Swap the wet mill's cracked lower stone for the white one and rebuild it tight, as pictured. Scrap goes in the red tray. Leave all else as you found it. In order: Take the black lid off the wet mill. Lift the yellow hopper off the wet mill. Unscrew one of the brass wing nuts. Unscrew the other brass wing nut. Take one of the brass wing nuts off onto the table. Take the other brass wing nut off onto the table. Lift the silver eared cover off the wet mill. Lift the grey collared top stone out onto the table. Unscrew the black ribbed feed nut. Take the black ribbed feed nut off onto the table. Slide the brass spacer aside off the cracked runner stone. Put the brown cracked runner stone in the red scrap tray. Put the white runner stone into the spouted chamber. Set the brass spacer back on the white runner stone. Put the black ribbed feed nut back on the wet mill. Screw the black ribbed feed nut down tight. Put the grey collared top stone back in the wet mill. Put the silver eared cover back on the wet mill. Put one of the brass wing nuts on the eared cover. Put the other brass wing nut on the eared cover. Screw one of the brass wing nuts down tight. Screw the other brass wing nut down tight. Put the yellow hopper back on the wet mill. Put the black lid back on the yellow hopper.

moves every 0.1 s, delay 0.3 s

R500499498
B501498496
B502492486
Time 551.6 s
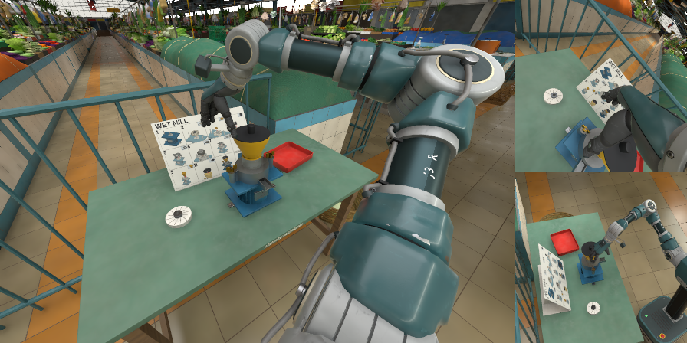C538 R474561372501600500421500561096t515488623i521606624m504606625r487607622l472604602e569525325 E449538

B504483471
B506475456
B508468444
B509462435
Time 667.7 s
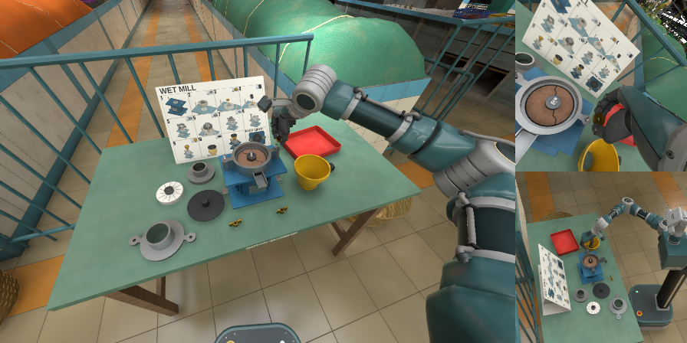C547 R519597370500600500469500595019t515529624i524562625m506564625r490543557l478542552e595563302 E497547

R495501498
R496501498
R496501497501500500500
R496502497
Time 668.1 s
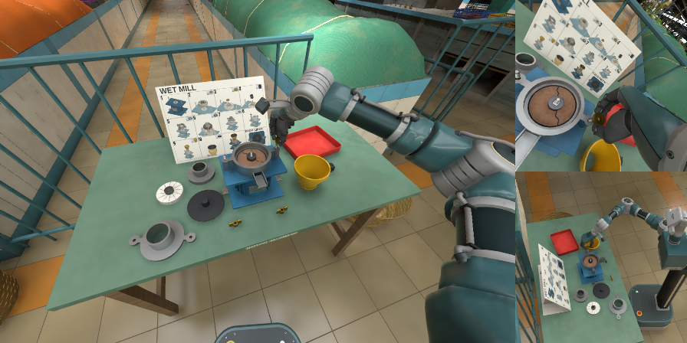C547 R518597370500600500469500595019t515529624i524562625m506564625r490543557l478542552e594564303 E497547

R497503498e500499500
R499504499
R500503499
R500503499
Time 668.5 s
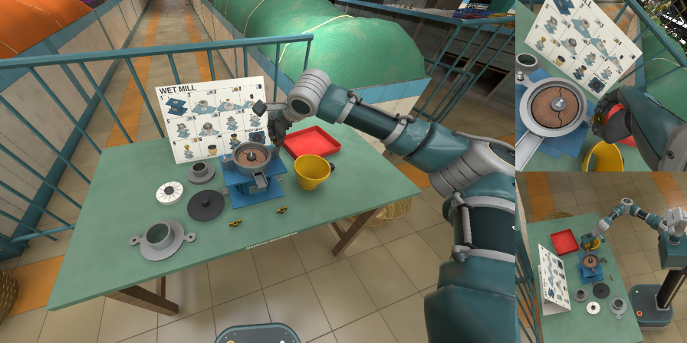C547 R517598369500600501469500595019t515529624i524562625m506564625r490543557l478542552e594564303 E497547

R499502499
R499503499
R499504499
R499505499
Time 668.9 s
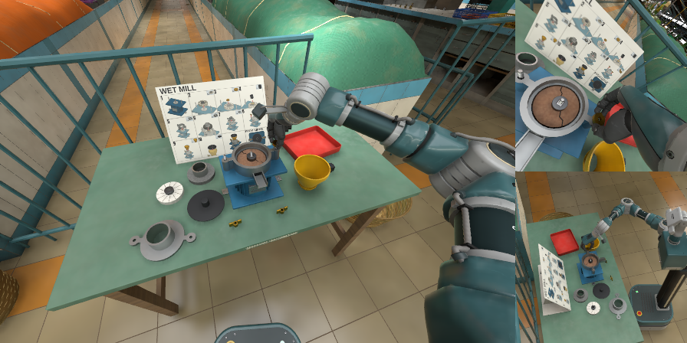C547 R517600369500600500469500595019t515529624i524562625m506564625r490543557l478542552e594564303 E497547

R499505499
R499506499
R499506499
R499504499
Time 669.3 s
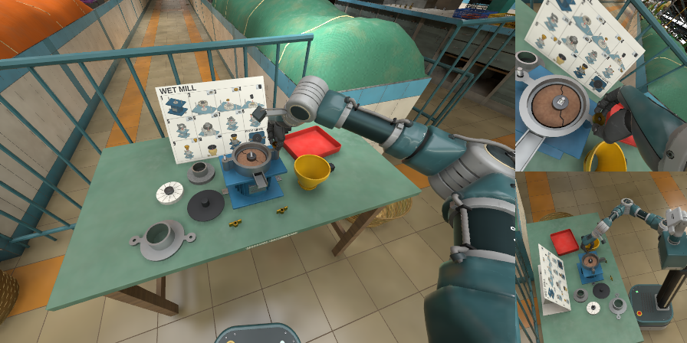C547 R517602369500600500469500595019t515529624i524562625m506564625r490543557l478542552e594565303 E497547

hold
Rt501515496m500490496r500501499l500500499
R499500499t501513497i499495499m500491497
hold
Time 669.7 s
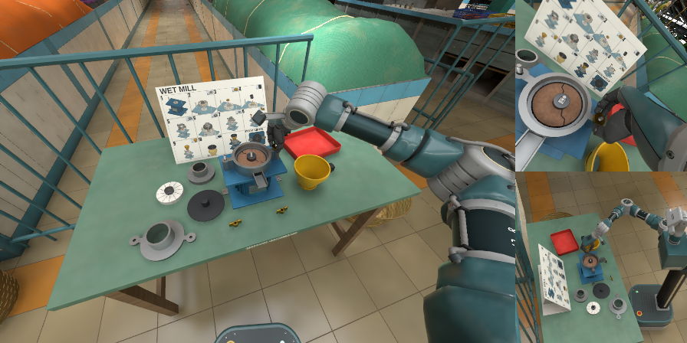C547 R517604369500600501469500595019t515529624i524562625m506564625r490543557l478542552e594566303 E497547

Rt500508498i500497499m499495498
R499498499t500501500i500500499m500499500r500499500l500500501
R499497499t500499500i500501500m500501500
R499497499t500499500i500502500m500502500
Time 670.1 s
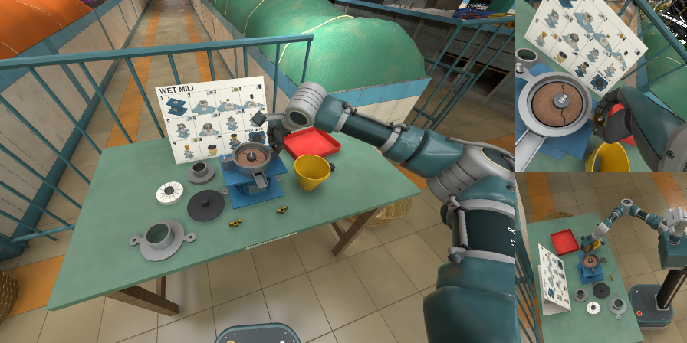C547 R517604369500600500469500595020t514528624i524562625m507564626r490544556l478542551e594566302 E497547

R499497499t500499499i500502500m500502499
Rt500498500i500503500m500503500
R499494499t500493500i500509500m500508500r500499503l500500501
R498488498t501488500i500514500m500513500r500499504l501498505
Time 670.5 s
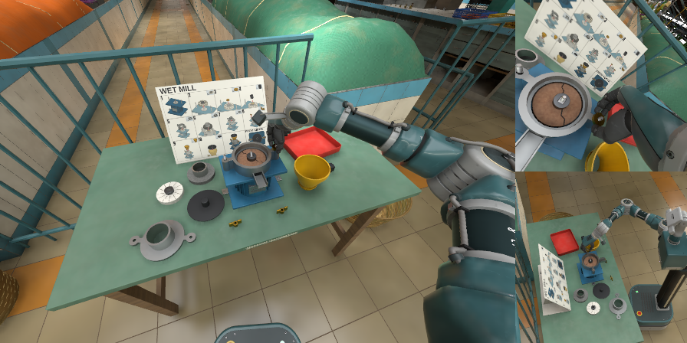C547 R517603369500600500469500595024t514526624i524564625m506566626r490543556l478542552e594566303 E497547

R493483497t501487500i500515500m500514500l501499504
R483484494r500499506
R473489491l501498503
R465497489r500499505l501498503e481496513
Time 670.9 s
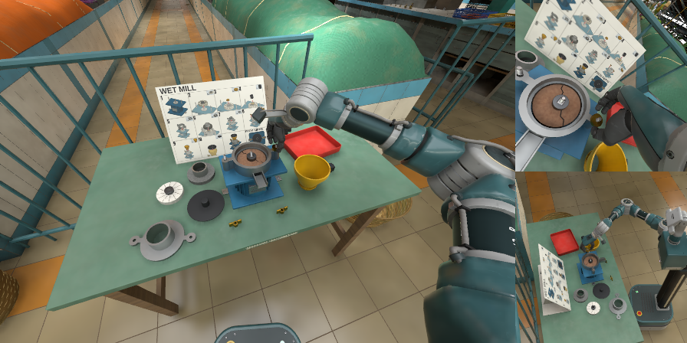C547 R516600369500600500469500595042t515518624i524574625m507575626r490542559l478540554e594564303 E497547

R465504489e480497513
R469508490e482500511
R477507492l500501501e486504508
R485504495
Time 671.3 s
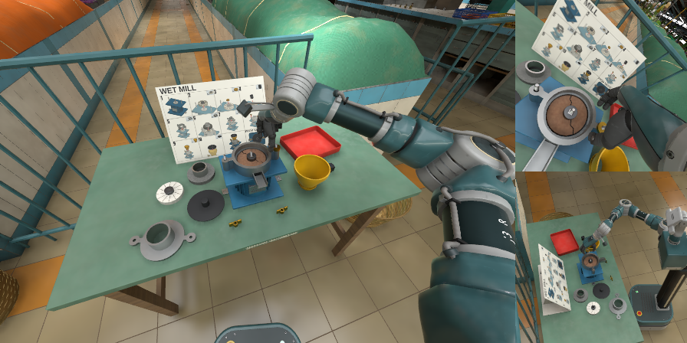C547 R505598366500600501469500595056t515511624i524581625m507582626r490540565l479538558e586563308 E497547

R491503496
hold
hold
hold
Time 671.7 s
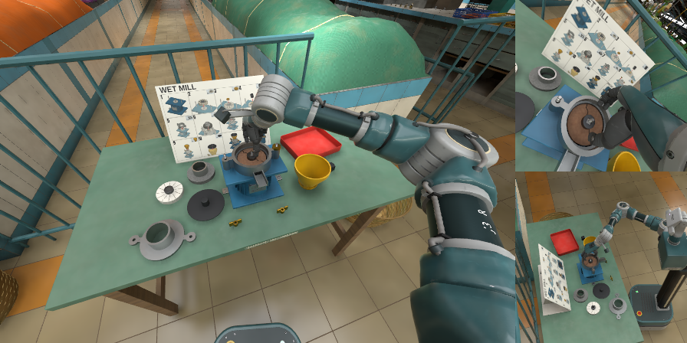C547 R497599363500600501469500595056t515511624i524581625m507582626r490540566l479539559e582563311 E497547

hold
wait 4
R498509499t500505500i500495500m500495500
R498518498t500510500i500490500m500489500
R499521498499500500500t500512500i500488500m500487500
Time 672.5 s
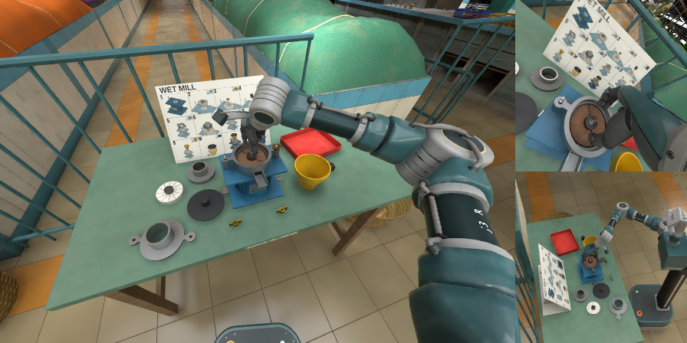C547 R497599363500600500469500595056t515511624i524581625m507582626r490540566l479539559e582563311 E497547

R499516498t500511500i499488500m500487500
R499509499t500510500i499488500m500487500
Rt500510500i500495500m500494500
Rt500497500i500495500m500499500
